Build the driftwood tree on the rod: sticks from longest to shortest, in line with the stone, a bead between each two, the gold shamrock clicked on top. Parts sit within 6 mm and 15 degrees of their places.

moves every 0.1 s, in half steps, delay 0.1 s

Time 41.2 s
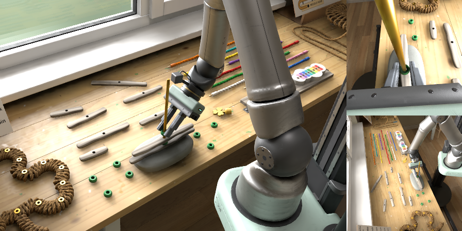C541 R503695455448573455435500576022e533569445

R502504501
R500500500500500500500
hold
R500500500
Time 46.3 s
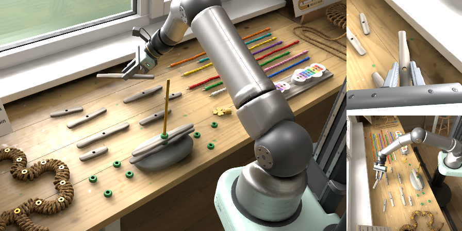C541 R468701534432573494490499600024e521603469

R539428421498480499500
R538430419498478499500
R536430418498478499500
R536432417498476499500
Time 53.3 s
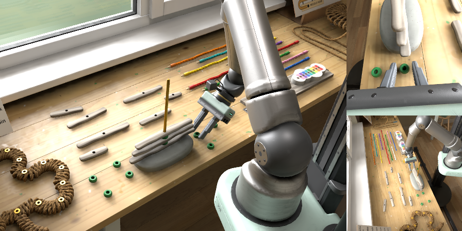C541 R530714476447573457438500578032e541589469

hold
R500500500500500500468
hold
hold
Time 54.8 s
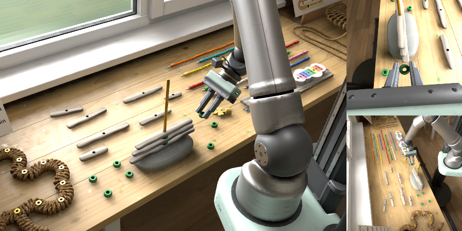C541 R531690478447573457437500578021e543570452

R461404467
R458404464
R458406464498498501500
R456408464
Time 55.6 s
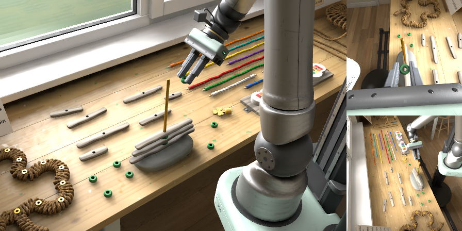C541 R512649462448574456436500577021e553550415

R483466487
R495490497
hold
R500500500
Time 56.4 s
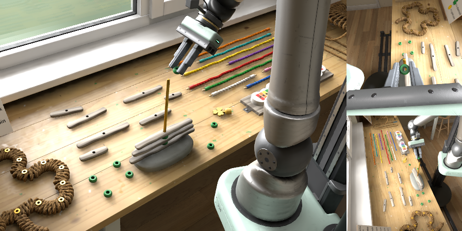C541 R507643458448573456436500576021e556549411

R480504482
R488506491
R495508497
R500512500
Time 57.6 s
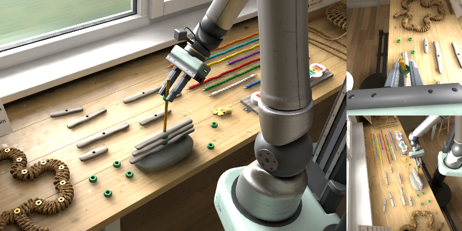C541 R503664455448573456435500576021e545554422

R501600502
R502582501
R500560500
R500534500
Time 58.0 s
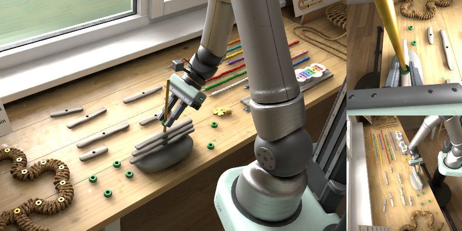C541 R503686455448573456435500576021e535563438

R500514500500500500511
hold
R500500500
hold
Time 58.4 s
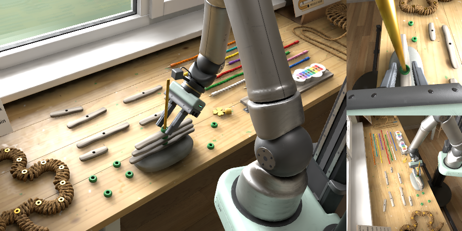C541 R503691455448573456435500576032e533566442

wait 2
R512486509500500500505
R522472520
R527474530
R523482537500498500500
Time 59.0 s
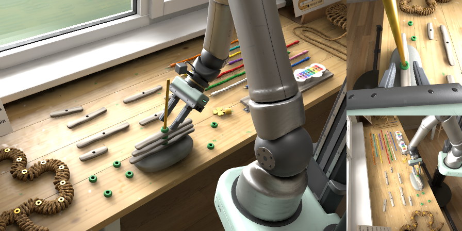C541 R506687458448573456436500576037e535565440

R502490546
R477498548
R449510544
R430518537500502500500
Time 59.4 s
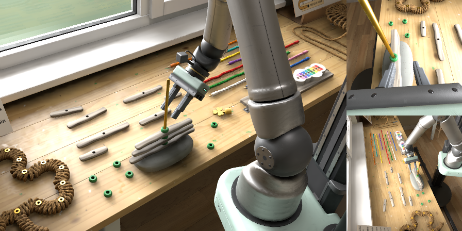C541 R503686469448573455435500576037e533568444

R414528527500504500500
R408534519500506500500
R403538514
R402540509502504501500
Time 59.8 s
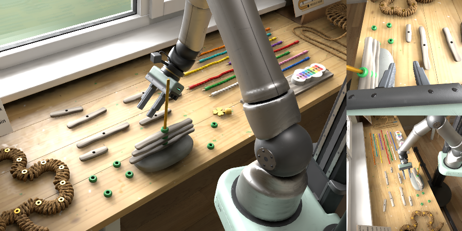C541 R486692474448573456437501577037e526574448

R408540505502504501500
R418538503502504501500
R431534503
R446526500
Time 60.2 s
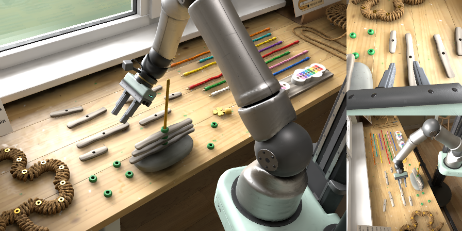C541 R467700475447573458438501579037e516583450

R469514498499502502500
hold
hold
hold
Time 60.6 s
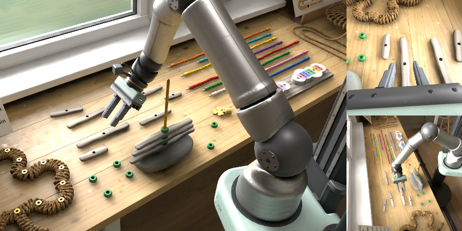C541 R461703475446573458439500579037e513587451

R490524491
R481546485
R480548482
R485536486
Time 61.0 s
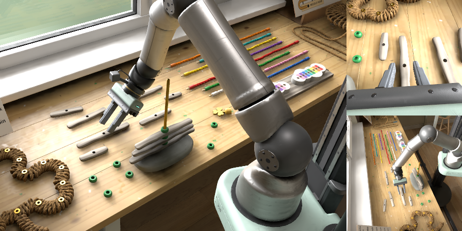C541 R458710472446573458439500579037e510591452

R490526491
R493514496
R499506498
hold
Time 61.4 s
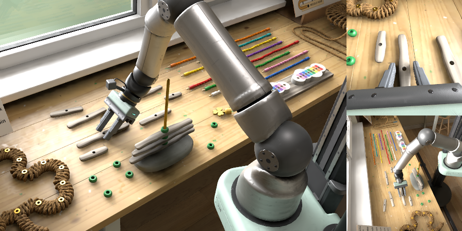C541 R456714471446573458439500579037e508594453

hold
R500500500500500500463
hold
hold
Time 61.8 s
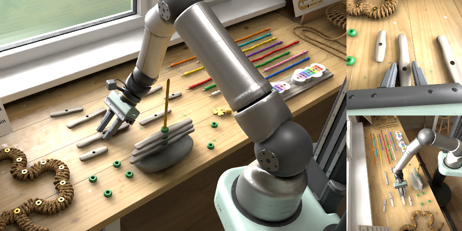C541 R457714471446573458439500579025e508594453

hold
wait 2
R509480506
R519460513
R530440512
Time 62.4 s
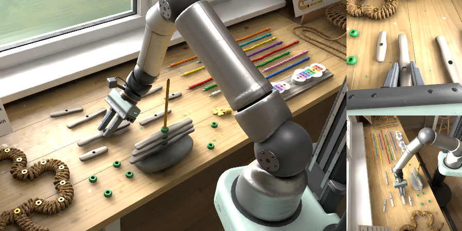C541 R458711472446573458439500579024e509593453

R540426506
R549414501
R552408497500498500500
R555406494
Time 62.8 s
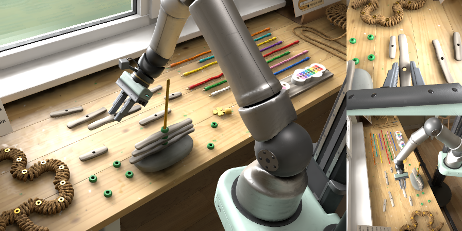C541 R467694473446573459439500579024e516581448

R556406490501496498500
R554406490
R555406488498496499500
R557408486
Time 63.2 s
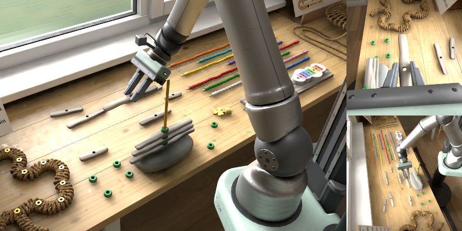C541 R479673471447573458438499578024e528566437

R555408486
R556408484500496500500
R556412482
R550424484
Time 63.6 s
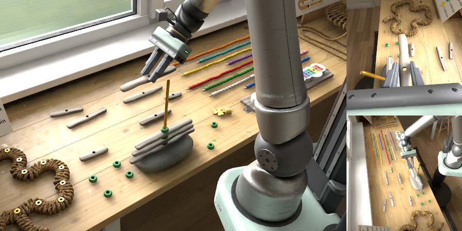C541 R492653467447573457436499577024e541556425

R539438485498498499500
R521466491
R507490498
hold
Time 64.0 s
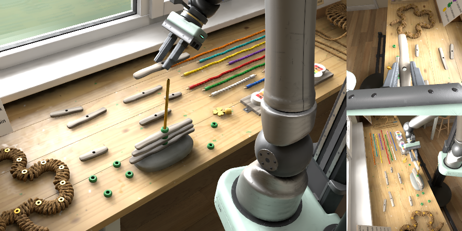C541 R499643464448573456436500577024e550551417

hold
R510500478
R518502457
R520502454
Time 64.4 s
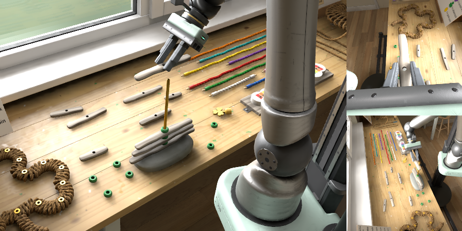C541 R500643461448573456436500576024e551551415

R515504467
R509506482
R504508493
R500510500
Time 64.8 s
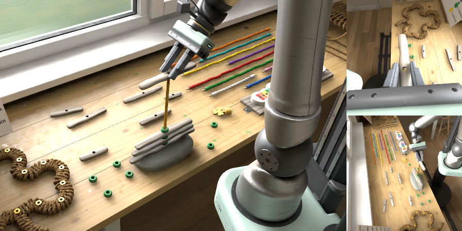C541 R503644455448573456436500576024e555549410

R500516500
R500526500
R500540500
R500558500
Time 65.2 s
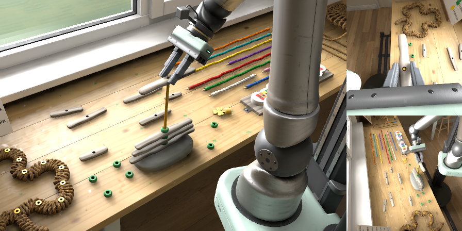C541 R503649455448573456435500576024e554550412

R500574500
R500588500
R500596500
R500598500
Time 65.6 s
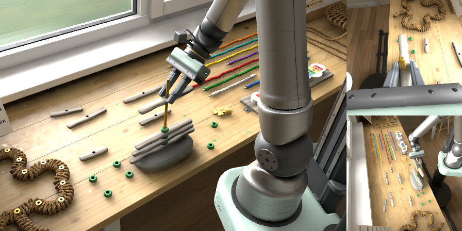C541 R503666455448573455435500576024e546553421

R502594501
R500578500
R500554500
R502532501
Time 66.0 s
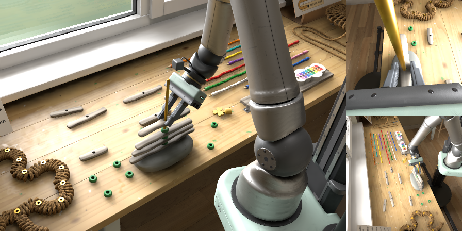C541 R503686455448573456435500576024e534563438

R500514500500500500513
R500504500
hold
R500500500
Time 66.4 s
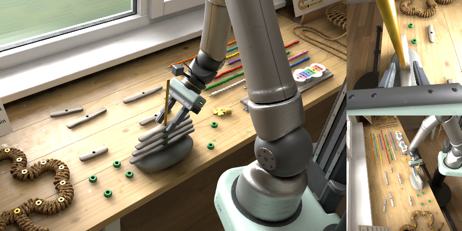C541 R503688455448573456435500576037e533565439

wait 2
R512486509
R526470519
R549462527
R569464530500502500495
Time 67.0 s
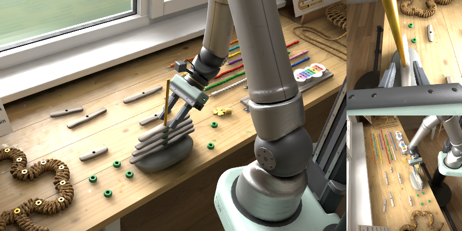C541 R506684457448573456435500576037e535563438

R584478533
R593496533500502500500
R594524529500502500500e527520546
R587550523500502500500e522534564
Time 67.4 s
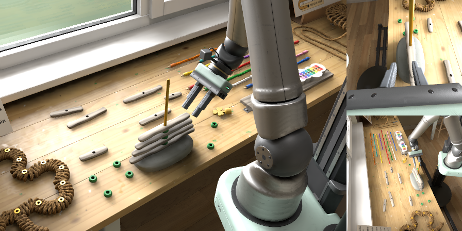C541 R524680464447573457437500577032e543562440

R574572517
R559582511
R544578507
R532566504
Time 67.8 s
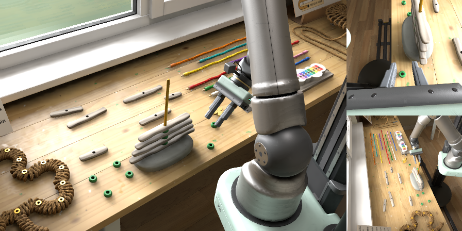C541 R540694468446573457437500578032e547572456

R518540503
hold
hold
hold
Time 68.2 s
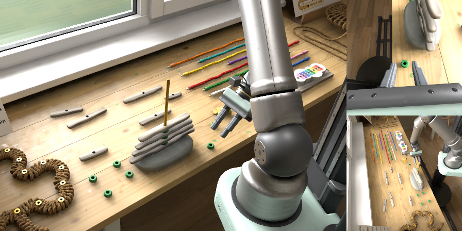C541 R545703468446573457437500578032e548580464

R490522491
R480544482
R479548484
R485538488
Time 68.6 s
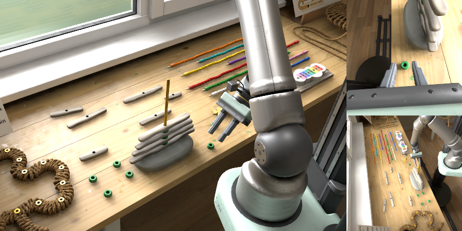C541 R542709466447573457437500578032e546584467

R490524491
R493514494
hold
R498502499
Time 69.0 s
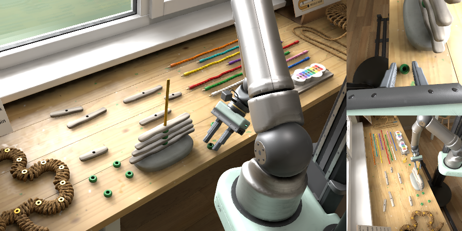C541 R540714464447573457437500578032e546587469

R500502500500500500468
hold
hold
R500500500
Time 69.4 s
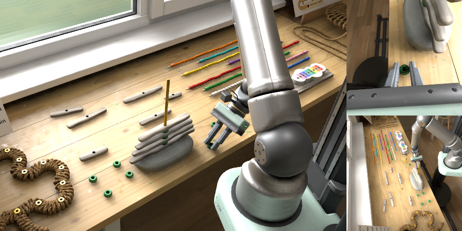C541 R540714464447573457437500578021e545587469

hold
hold
R509480506
R513458512
R506442510
